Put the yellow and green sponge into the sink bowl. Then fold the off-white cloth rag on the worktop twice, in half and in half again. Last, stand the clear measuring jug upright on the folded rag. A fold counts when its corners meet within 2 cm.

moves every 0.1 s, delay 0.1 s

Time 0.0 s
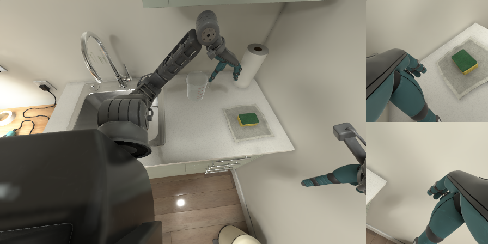C560 R590586257500600500599500510096t515488623i521606624m504606625r487607622e557555164 L547599362501600501400501490096t515512623i521394624m504394625r487393622e459615360 E584560

hold
Lt500501499i500498499
Lt500508497i500491496m500495498r500498499
Lt499515492i500485492m500486492r500491495
Lt501520487i500479486m500484489r500485490
Lt501517486i500482485m500485488r500483488
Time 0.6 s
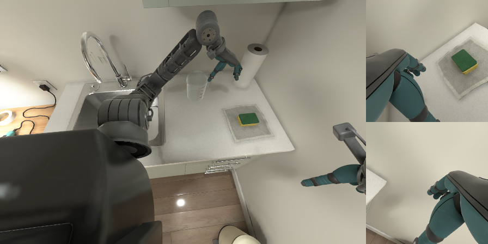C560 R590586257500600500599500510096t515488623i521606624m504606625r487607622e557555164 L547599362501600501400501490096t515520620i521389622m504388623r487390620e459615360 E584560

Lt500510491
Lm500492494r500492494
Lt499501498r500494495
Rt500501500i500499500m500499500r500499500 Lt500499501i500500501m500499500r500499499
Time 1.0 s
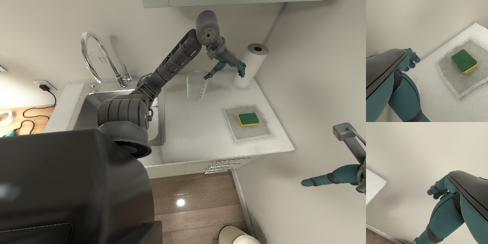C560 R590586257500600500599500510096t515488623i521606624m504606625r487607622e557555164 L547599362501600501400501490096t515536607i521371607m504373610r487373608e459615360 E584560

R501502495500501500500t500512501i500488501m500488500r500488500 L504503498t500491508i500512510m500512510r500510508
R501506486500503500500t500512501i500486501 L509507495t500488510r500512509
R503512474500506500500t500514501i500487500m500488500r500489500 L517512492t500491507i500503501m500502500r500506504
R504517464500508500500t500513500i500488500m500488500r500488500 L524517488t500485507i500507502m500503499r500503502
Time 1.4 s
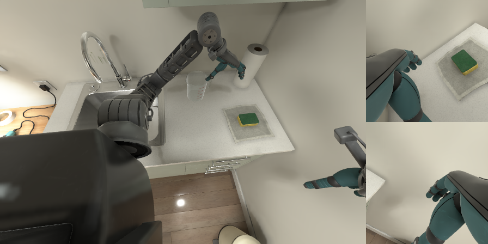C560 R590588253500600500600500508079t515499624i521593625m504595625r488596622e557556159 L549601361500600501400501490096t515527615i521381616m504381618r487380613e460614360 E584560

R505520458500510500500t500512500i500488500m500488500r500488500 L530520486t500502498i500503502m500502501
R506522454500511500500t500512500i500488500m500488500r500489500 L532522484t500504497i500501502
R506522453500511500500t500511500i500488500m500488500r500488500 L533523484t500505497i500499501r500501501
R505522453499511500500t500510500i500490500m500488500r500488500 L533523484t500499501i500500501m500501501
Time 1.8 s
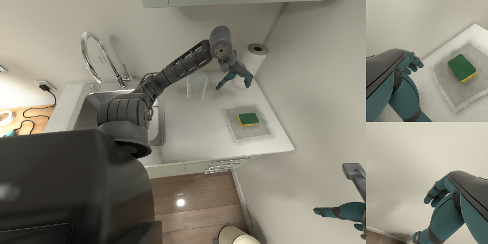C560 R592596235500600501600500493050t515514625i521578625m504581625r488581622e554561144 L562609355500600501400500490096t515525615i521382616m504382618r487382615e464612362 E584560

R505522453499511501500t500508500i500495500m500495500r500495500 L533523485t500487505i500508503m500505501
R505522453500511501500t500502500i500497500m500495500r500495500 L533523484t500499501i500501501m500500501
R506523452500511500500t500503500 L533523484
R506522453499511500500t500504499i500496499m500497499 L533524483m500498500
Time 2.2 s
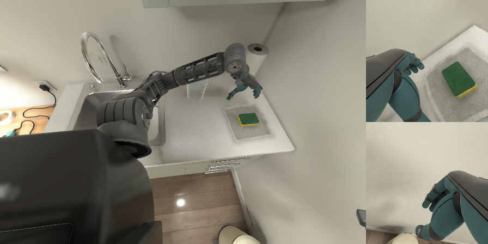C560 R594605215500600501597500477033t515522625i521570625m504571625r488572622e549565129 L576619348500600501400500490096t515520618i521385618m504383619r487382615e473611362 E584560

R505520456499511500500t501515497i500491498m500495499 L531526485
R504519460500510500500t500501500i500501500m500499500 L526529487
R503515469500507500500m500501501 L518528491
R502510479500505500500t499493501i500505501 L511524494
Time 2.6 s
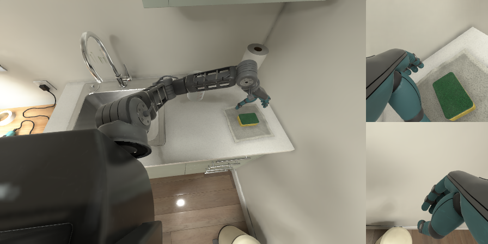C560 R596613199500600500593500464019t516531623i521564624m504567625r488570622e544568121 L587629343500600500401500490096t515523617i521383618m504383619r487382615e480614358 E584560

R502505489m500501500 L505514498500500500500
R501502496 L502506499
L500501500
hold
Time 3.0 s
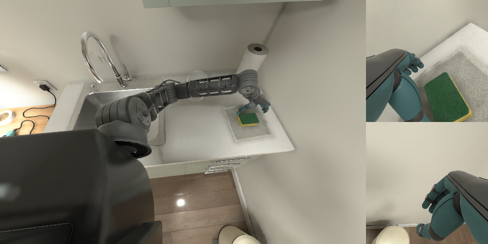C560 R597616193500600500592500460029t515524624i521569625m504569625r488570622e541570117 L590636342500600500401500490096t515523617i521383618m504383619r487382615e482617356 E584560

hold
L501503497
L502510492
L503516489
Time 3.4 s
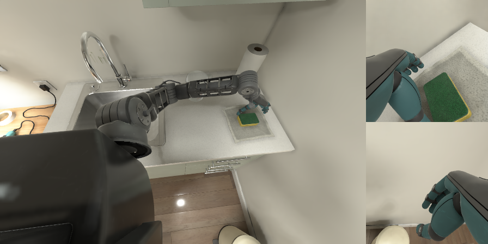C560 R597616193500600500592500460029t515524624i521569625m504569625r488570622e541570117 L590637341500600500401500490096t515523617i521383618m504383619r487382615e481617356 E584560

L502521489
L501521493
L501518497
L500512499
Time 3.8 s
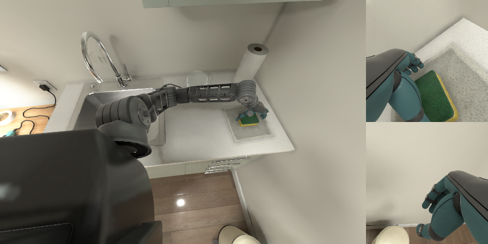C560 R597616193500600500592500460029t515524624i521569625m504569625r488570622e541570117 L591646337500600500401500490096t515523617i521383618m504383619r487382615e481621353 E584560

hold
hold
hold
Lt500495503i500509505m500507504r500508505
Lt500488506i500513507m500512506r500512507
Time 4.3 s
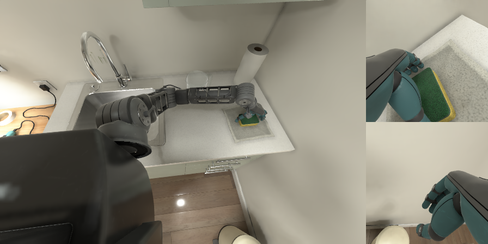C560 R597616193500600500592500460029t515524624i521569625m504569625r488570622e541570117 L591647337500600500401500490096t515523617i521383618m504383619r487382615e481621353 E584560

Lt500489506i500513506m500512505r500513505
Li500513503m500511503r500513502
Lt500493502i500510501m500510501r500507500
Lt500490501m500506500r500506500
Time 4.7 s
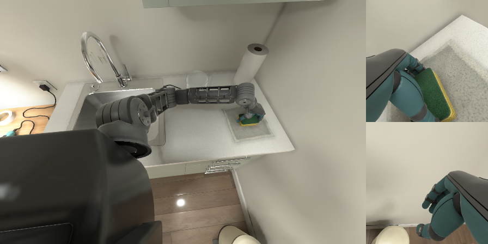C560 R597616193500600500592500460029t515524624i521569625m504569625r488570622e541570117 L591647337500600500401500490096t515512623i521401625m504398625r488399621e481621353 E584560

Lt500493501i500501500m500501500r500505500
Lt500495502i500508501m500504500r500511500
Lt500491503i500512501m500507500r500510500
Lt500487503i500512501m500507500
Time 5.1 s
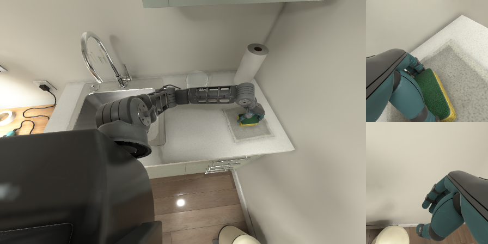C560 R597616193500600500592500460029t515524624i521569625m504569625r488570622e541570117 L591647337500600500401500490087t515507624i521406625m504404625r487407621e481621353 E584560

L500501500m500504500
L500501500
Li500505500
Lt500492501
Lt500493501
Lt500494500r500503500
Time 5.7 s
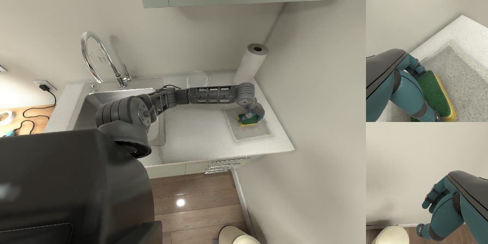C560 R597616193500600500592500460029t515524624i521569625m504569625r488570622e541570117 L591647337500600500401500490076t515501626i521412626m504408625r487410621e481621353 E584560

Lt500497500i500502500
Lt500498500
Lt500499500i500501500r500504500
hold
Lt500498500i500501500m500500501
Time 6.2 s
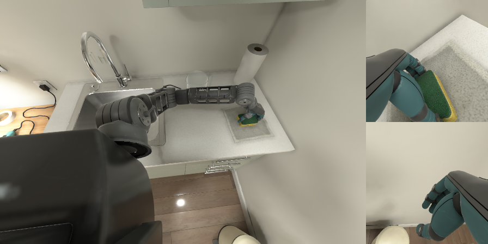C560 R597616193500600500592500460029t515524624i521569625m504569625r488570622e541570117 L591647337500600500401500490080t515505625i521411626m504408625r487412621e481621353 E584560

Lt500498500
L500498500
L500489500
L500478500t500497501m500500499
L500468500
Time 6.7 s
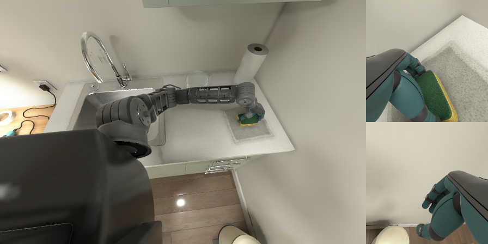C560 R597616193500600500592500460029t515524624i521569625m504569625r488570622e541570117 L591644337500600500401500490083t515507624i521410625m504408626r487413621e482620354 E584560

L499464496500501500500
L496466484500503500500
L492472470500506500500
L487483458499508500500
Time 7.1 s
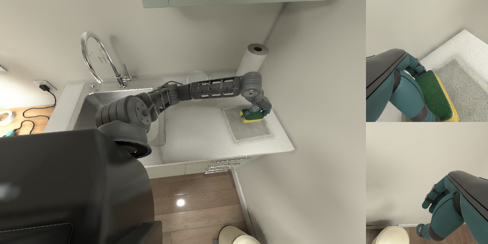C560 R597616193500600500592500460029t515524624i521569625m504569625r488570622e541570117 L590630333500600500400500493084t516508624i521410625m504408625r487413621e485617355 E584560

L484492451499510500500i500501500
L484495448500511501500
L484495447500511501500
L485495447500511500500
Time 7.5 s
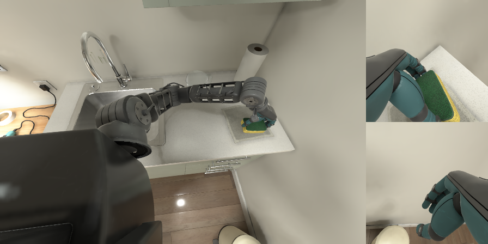C560 R597616193500600500592500460029t515524624i521569625m504569625r488570622e541570117 L583626312500600501400500507084t516508624i521410625m504408625r487413621e488620352 E584560

L484497448499511500500
L484496448499511500500
L484496448500511500500
L485495450500510500500
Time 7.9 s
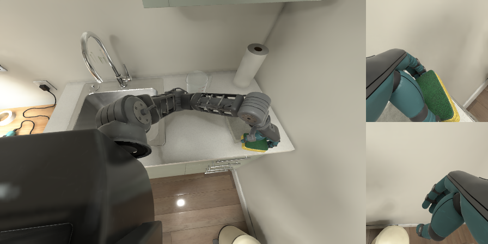C560 R597616193500600500592500460029t515524624i521569625m504569625r488570622e541570117 L576625290500600500403500523084t516508624i521410625m504408625r487413621e494623346 E584560

L486496455499509500500
L489497466499507500500
L493499477500505500500
L497499488
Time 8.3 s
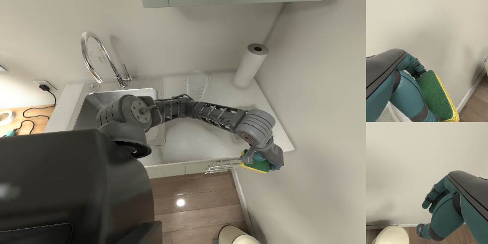C560 R597616193500600500592500460029t515524624i521569625m504569625r488570622e541570117 L571624275501600500406500533084t516508624i521410625m504408625r487413621e499625341 E584560

hold
hold
hold
B500500502
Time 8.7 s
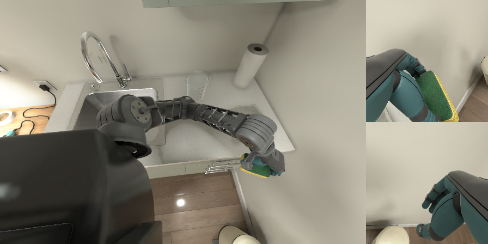C560 R597616193500600500592500460029t515524624i521569625m504569625r488570622e541570117 L571623272500600500406500535084t516508624i521410625m504408625r487413621e501625340 E584560

B500500509
B499500519
B498500529
B498500538
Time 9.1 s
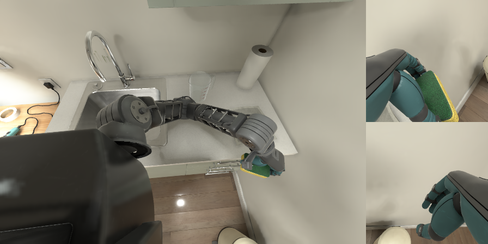C560 R597616195500600500592500461029t515524624i521569625m504569625r488570622e541570117 L570623273500600500406500534084t516508624i521410625m504408625r487413621e501625340 E584560

B497500546
L500500500 B497500554
B496501561
B496501568
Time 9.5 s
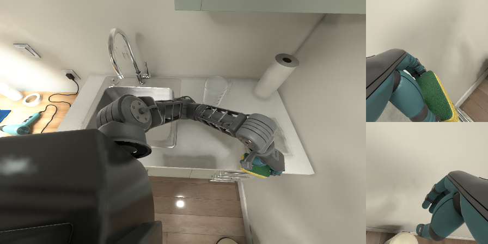C560 R598614202500600500594500466029t515524624i521569625m504569625r488570622e547568123 L567622279500600500405500530084t516508624i521410625m504408625r487413621e493624343 E584560

B496500573
B496501577
B495502580
R500500501500500500500 B495502583
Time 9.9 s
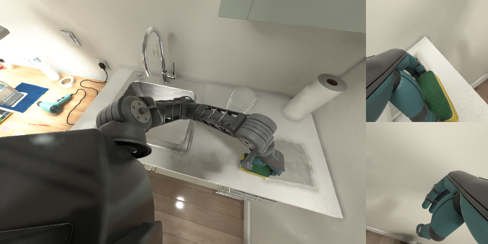C560 R596613203500600500594500466029t515524624i521569625m504569625r488570622e545567124 L565621280501600500404500530084t516508624i521410625m504408625r487413621e491623344 E584560

B495502585
B495502584
B496503583
B496503581
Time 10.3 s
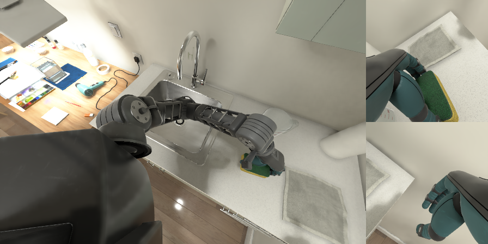C560 R599611203500600500594500466029t515524624i521569625m504569625r488570622e548564124 L568618280500600500404500530084t516508624i521410625m504408625r487413621e494620344 E584560

B496503577
B497503572
B497503567
B497502562
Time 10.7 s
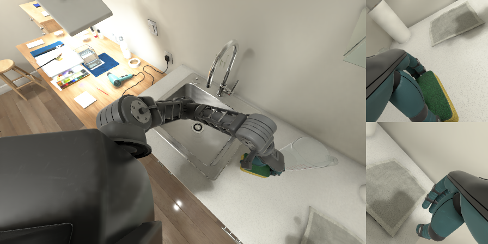C560 R596613196500600500594500465029t515524624i521569625m504569625r488570622e544567118 L566621273501600500405500530084t516508624i521410625m504408625r487413621e492623338 E584560

B498503554
B499502546
B499502537
B499501528
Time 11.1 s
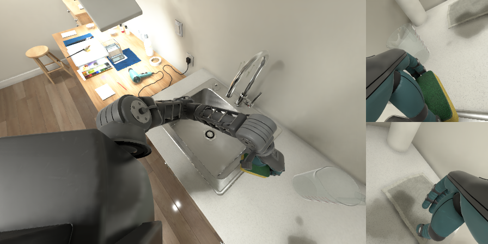C559 R596614202500600500593500463029t515524624i521569625m504569625r488570622e543568124 L567622280500600500405500532084t516508624i521410625m504408625r487413621e495624346 E584560

B499501519
R500500500 B500500510
hold
hold
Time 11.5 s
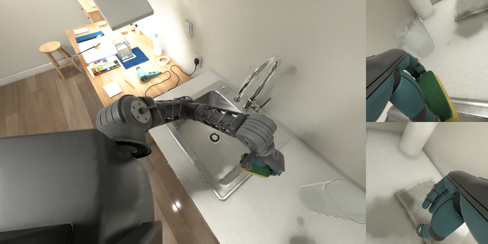C560 R596614195500600500592500461029t515524624i521569625m504569625r488570622e541568118 L570622273500600500406500535084t516508624i521410625m504408625r487413621e499624341 E584560

hold
hold
hold
hold
E497500
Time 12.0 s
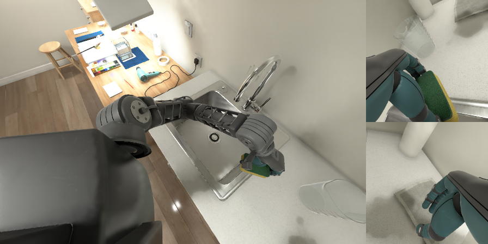C560 R596614195500600500592500461029t515524624i521569625m504569625r488570622e541568118 L570622273500600500406500535084t516508624i521410625m504408625r487413621e499624341 E584560

E481500
E454499
E420498
E389497
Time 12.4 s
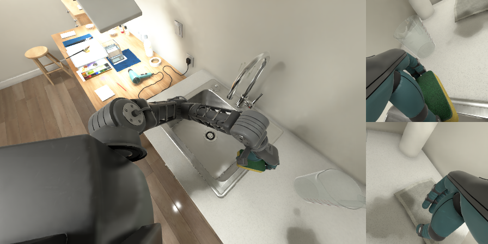C560 R599614201500600500594500467029t515524624i521569625m504569625r488570622e548568121 L567622277500600500404500529084t516508624i521410625m504408625r487413621e492624341 E578560

E364496
E348496
E342496
E348497
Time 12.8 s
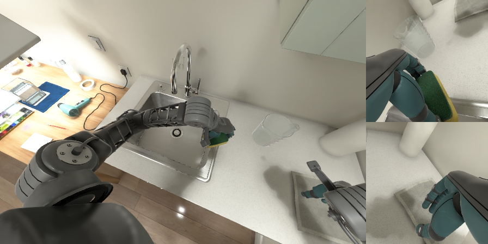C559 R600618250500600500599500517029t515524624i521569625m504569625r488570622e595572156 L535625301500600500402500478084t516508624i521410625m504408625r487413621e439627320 E546559

E365497
E391497
E425498
hold
